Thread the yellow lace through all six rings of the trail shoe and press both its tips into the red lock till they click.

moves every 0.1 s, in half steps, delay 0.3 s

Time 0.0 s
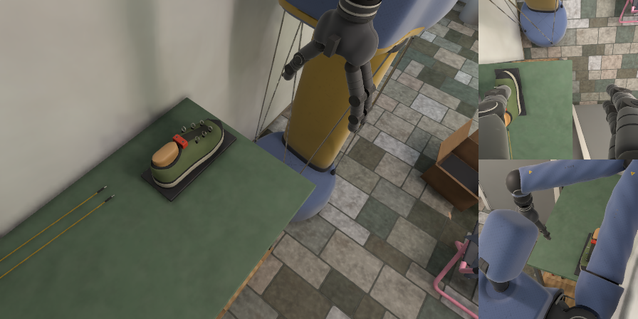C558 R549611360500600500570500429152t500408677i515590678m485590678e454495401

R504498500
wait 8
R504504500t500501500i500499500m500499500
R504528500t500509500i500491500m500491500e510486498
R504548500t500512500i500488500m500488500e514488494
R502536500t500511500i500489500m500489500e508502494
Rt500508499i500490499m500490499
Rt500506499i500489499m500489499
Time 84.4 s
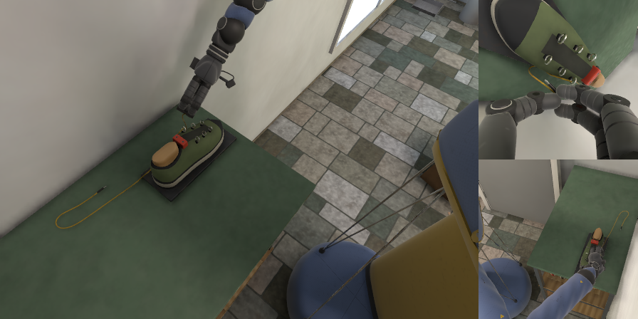C558 R469669396453570447503441419000t500493659i515506661m485505659e592555492

R458504485531504475500e384468446
R459504481531506475500
R459506479533506477500
R461510473533504475500
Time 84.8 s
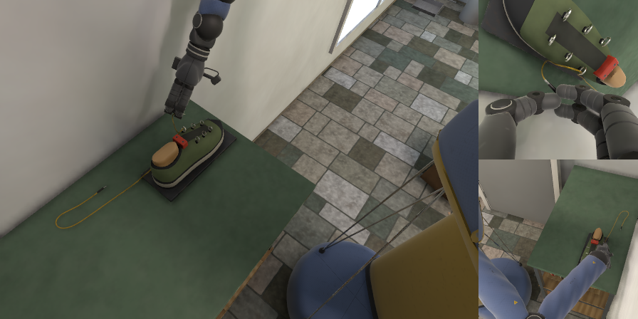C558 R461670397464586463493458410000t500493659i515506661m485505659e576551486

R461514469531502475500
R451528458527500477500e375518394
R442540446523498477500
R438542436519496479500e392586378
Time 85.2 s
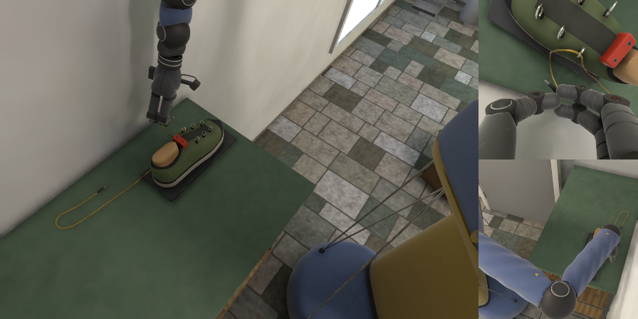C558 R452673393480597483484480403000t500493659i515506661m485505659e550545471

R434528428517496483500e408600379
R440520422510496486500e422574383
R449504418504498496500
R472484439498500508500
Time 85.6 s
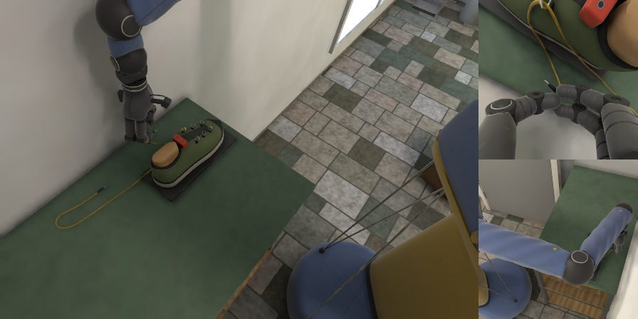C558 R439680383496600497484496401000t500493659i515506661m485505659e526552449

R497476464491498516500
R522460503487500520500
R543448529483502521500
R555444544481502523500
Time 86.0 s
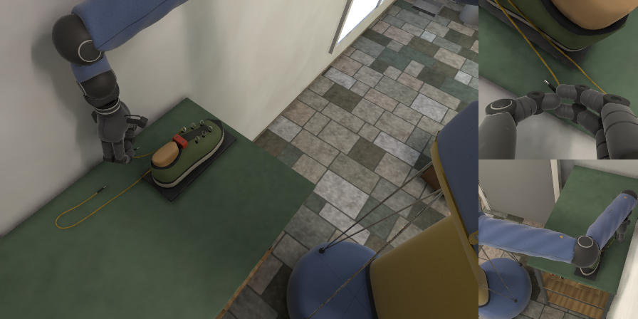C558 R430681368497600498486497401000t500493659i515506661m485505659e514561431

R559448546481500521500
R559462544479502521500e613504608
R559476542475504521500e621510602
R561488544469504519500
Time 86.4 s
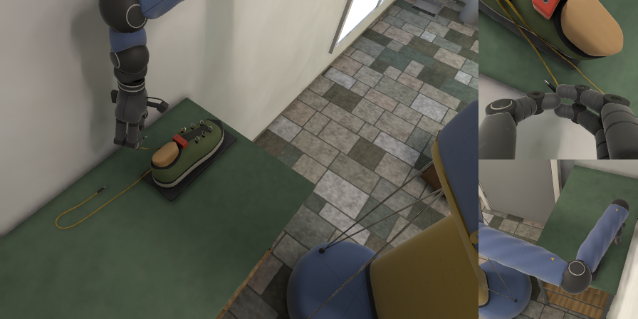C558 R438671374481597487487484402000t500493659i515506661m485505659e530560452

R565496544465504517500
R565496542465506517500
R563498536465506517500
R555498522465506519500
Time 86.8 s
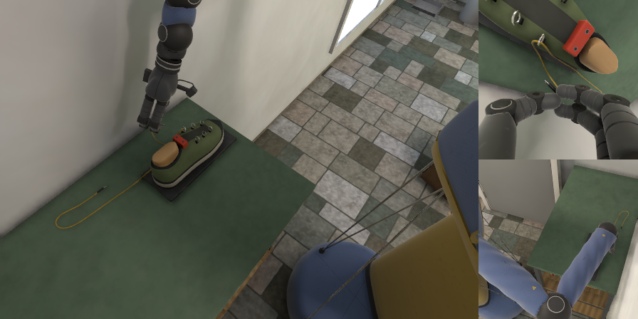C558 R451666383466589470487465407000t500493659i515506661m485505659e555561474

R548500508467506517500
R536504493478504511500
R525508483
R515508484
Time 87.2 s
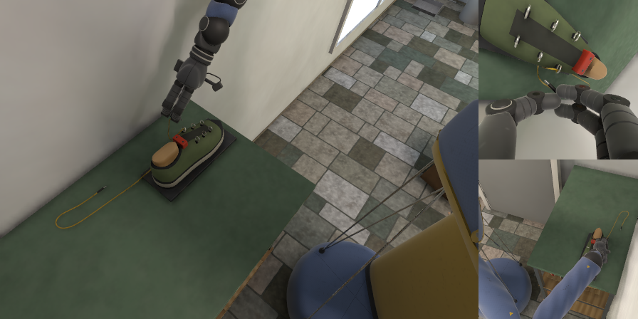C558 R463666389454575453489442419000t500493659i515506661m485505659e583565488

hold
hold
hold
hold
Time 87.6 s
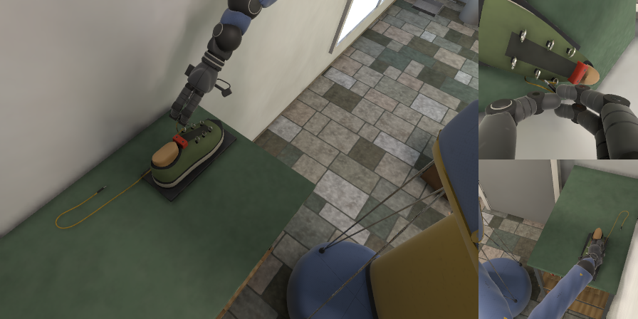C558 R467668387451571448490437423000t500493659i515506661m485505659e591566491

hold
hold
hold
hold
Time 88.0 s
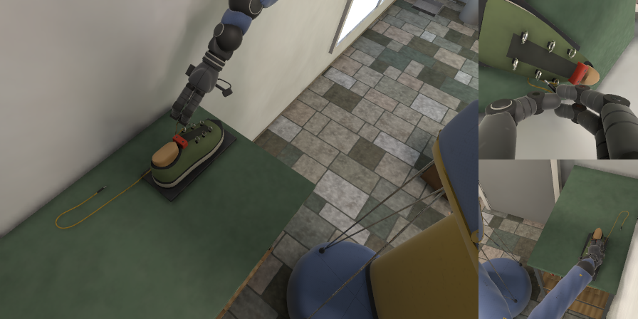C558 R467668387451570448490436423000t500493659i515506661m485505659e591566491

hold
hold
hold
hold
hold
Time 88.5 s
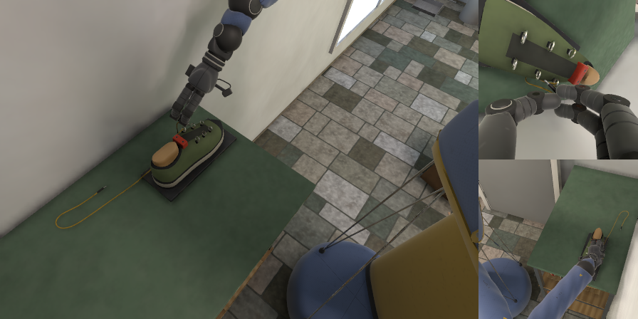C558 R467668387451570448490436423000t500493659i515506661m485505659e591566491

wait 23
R504502502500504500500
R508506504498508500500
R512508504498506500500
R512508502502502500500
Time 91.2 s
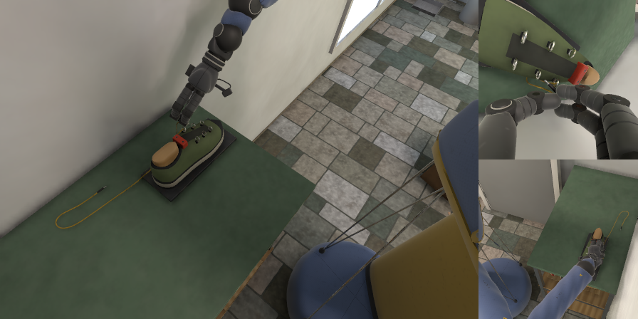C558 R467668387451570448490436423000t500493659i515506661m485505659e591566491

R510508498508492496500e488492498
R510506494514482494500
R508504496514482496500
R510506498508490498500
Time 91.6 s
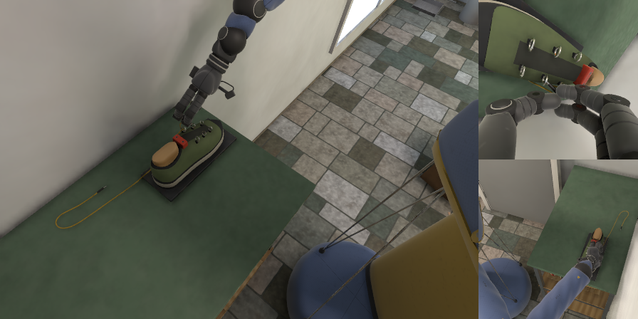C558 R469671389450571450487437423000t500493659i515506661m485505659e593567492

R514504504500498502500
R514502508494504506500
R510498506494506506500
hold
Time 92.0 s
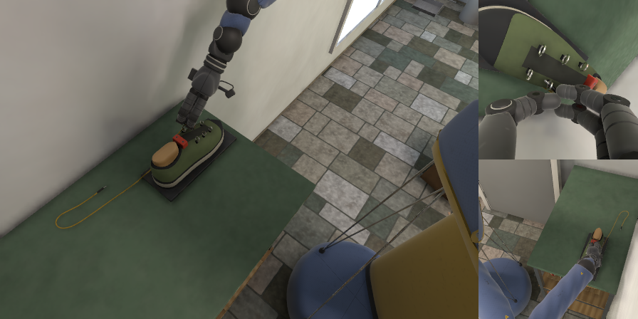C558 R471672388456575451494443418000t500493659i515506661m485505659e589566491

hold
hold
R502498496
hold
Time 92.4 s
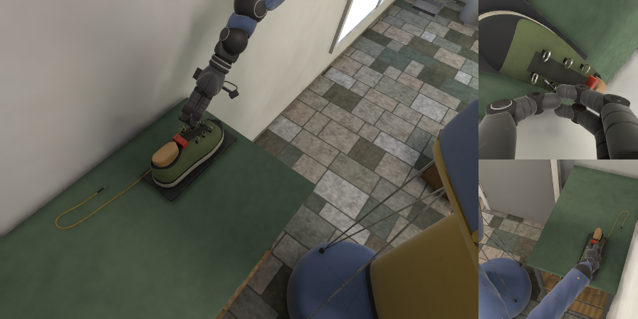C558 R472673390453572449493440420000t500493659i515506661m485505659e593566492

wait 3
Rt500502498i500497498m500501500
Rt500497499i500502499m500505500
Rt500492500i500508499m500509501
Rt500490501i500510500m500510501
Rt500490501
